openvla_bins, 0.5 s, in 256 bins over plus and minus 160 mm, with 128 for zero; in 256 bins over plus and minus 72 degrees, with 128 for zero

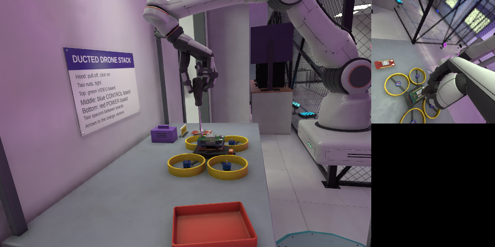R 47 -138 829, 7 97 23, 95 -13 28, 30, tips 21 38 176, 34 85 178, 9 93 178, -14 57 94, -30 56 85. Base. Camera 1215, -8 -97 -25

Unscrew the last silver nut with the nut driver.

129 127 128 124 70 113 19 129 141 125 127 124 126 128 122 126 128 128 124 128 128 124 128 128 128
